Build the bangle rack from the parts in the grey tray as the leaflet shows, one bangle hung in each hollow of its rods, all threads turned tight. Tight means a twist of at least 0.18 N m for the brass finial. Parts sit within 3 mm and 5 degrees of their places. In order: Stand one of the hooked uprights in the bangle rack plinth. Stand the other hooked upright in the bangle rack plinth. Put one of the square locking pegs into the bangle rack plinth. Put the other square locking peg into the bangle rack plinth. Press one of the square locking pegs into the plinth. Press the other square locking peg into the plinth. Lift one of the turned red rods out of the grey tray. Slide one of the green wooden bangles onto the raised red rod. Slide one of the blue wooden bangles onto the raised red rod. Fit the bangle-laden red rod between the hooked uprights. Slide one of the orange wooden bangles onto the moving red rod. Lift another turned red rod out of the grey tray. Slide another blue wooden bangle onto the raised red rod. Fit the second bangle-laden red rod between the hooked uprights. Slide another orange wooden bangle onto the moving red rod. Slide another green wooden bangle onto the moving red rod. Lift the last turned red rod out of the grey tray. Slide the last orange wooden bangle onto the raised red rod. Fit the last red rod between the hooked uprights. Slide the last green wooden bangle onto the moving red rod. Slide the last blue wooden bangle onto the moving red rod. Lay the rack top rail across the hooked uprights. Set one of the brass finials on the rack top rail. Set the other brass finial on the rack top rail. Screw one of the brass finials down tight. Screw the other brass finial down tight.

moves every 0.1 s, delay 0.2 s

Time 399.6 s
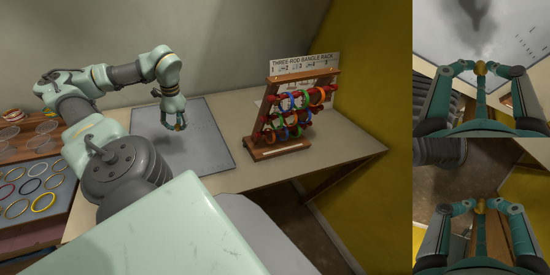C549 R614533267499600500597501525022t500481646i516510646m483510646e598488200 L471602358500600500507500600022t500518646i518490646m484491646e402554338 E554548

Rt499510496 Lt501487494i483511490m516507492 B524481550
Rt499510496 B530477559
Rt499510496 B531477561
Rt499510496 B527479554
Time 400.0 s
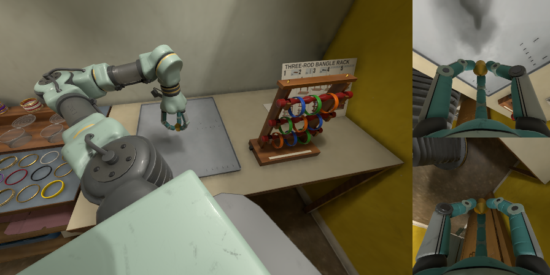C549 R616532267501600500597499525022t500481646i516510646m483510646e603488200 L473602358501600500507500600022t500518646i518490646m485491646e408554339 E554548

Rt499510495 B520485541
Rt499510495 B510492522
Rt499510495 B505496512
Rt499510496 B508492519
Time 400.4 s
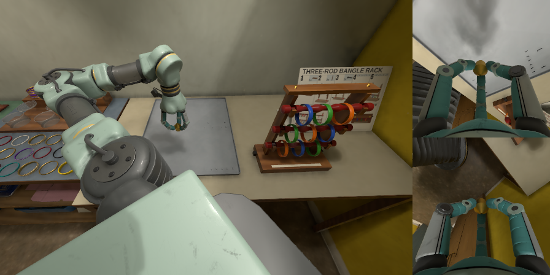C549 R614533267499600500597501525022t500481646i516510646m483510646e598488200 L471602358500600500507500600022t500518646i518490646m485491646e402554338 E554548

Rt499510496 B516484538
Rt499510496 B524478553
Rt499510496 B529474560
Rt499510495 B529474560
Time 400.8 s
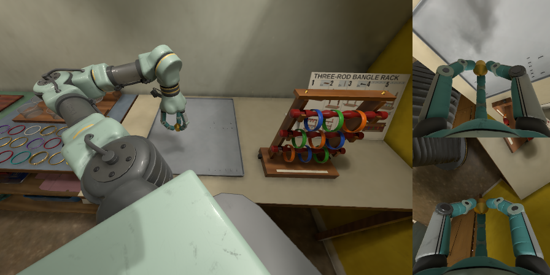C549 R615531267501600500597499525022t500481646i516510646m483510646e603488199 L473602358501600500507500600022t500518646i518490646m485491646e408554338 E554548

Rt499510495 B524478552
Rt499510495 B517485538
Rt499510496 B508492519
Rt499510496 B504495512
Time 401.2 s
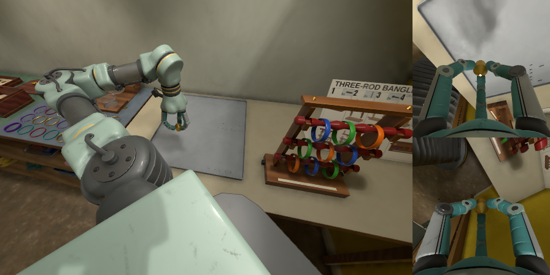C548 R615533267499600500597501525022t500481646i516510646m483510646e599488200 L471602358500600500507500600022t500518646i518490646m485491646e403554339 E554548

Rt499510496 B506489522
Rt499510496 B513480541
Rt499510495 B519473554
Rt499510495 B522470560
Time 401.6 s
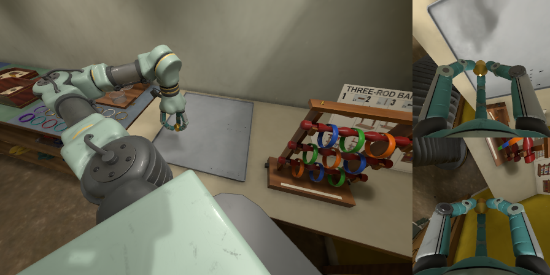C549 R615532267500600500597500525022t500481646i516510646m483510646e602488199 L472602358501600500507500600022t500518646i518490646m485491646e406554338 E554548

Rt499510495 B522470559
Rt499510496 B518475551
Rt499510496 B512483535
Rt499510496 B506492517
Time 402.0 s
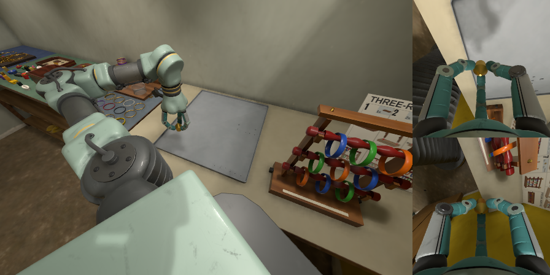C548 R616533267499600500597501525022t500481646i516510646m483510646e600489200 L472602358500600500507500600022t500518646i518490646m485491646e404554340 E554548

Rt499510496 B504494512
Rt499510495 B508489524
Rt499510495 B514479543
Rt499510495 Lt501487494i482511490m515507493 B520472556
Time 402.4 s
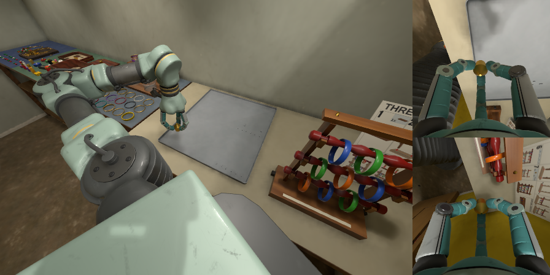C549 R614532267500600500597500525022t500481646i516510646m483510646e600488199 L471602358500600500507500600022t500518646i518490646m485491646e404554338 E554548

Rt499510496 B522468561
Rt499510496 B521470559
Rt499510496 B517475549
Rt499510496 B512483534
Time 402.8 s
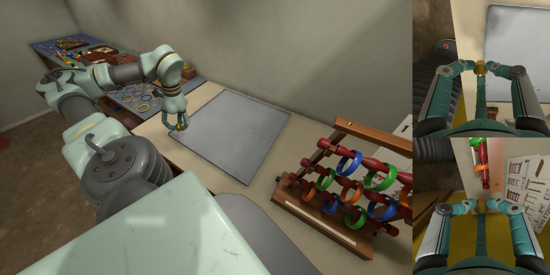C549 R616533267500600500597500525022t500481646i516510646m483510646e601489199 L473602358500600500507500600022t500518646i518490646m484491646e406554339 E554548

Rt499510495m521491489
Rt499510495
Rt499510495
Rt499510496m520490489
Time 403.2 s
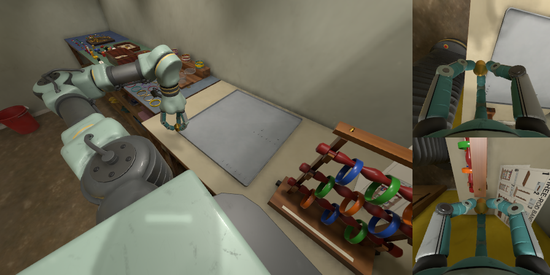C548 R614533267500600500597501525022t500481646i516510646m483510646e599488200 L471602358500600500507500600022t500518646i518490646m484491646e403554338 E554548

Rt499510496
Rt499510496
Rt499510496
Rt499510496
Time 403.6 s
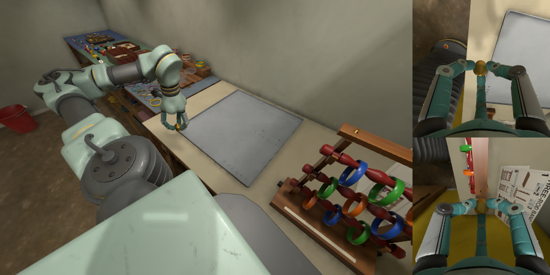C549 R615532267500600500597500525022t500482646i516510646m483511646e601488199 L472602358500600500507500600022t500518646i518490646m484491646e405554338 E554548

Rt499510496
Rt499510495
Rt499510495
Rt499510495
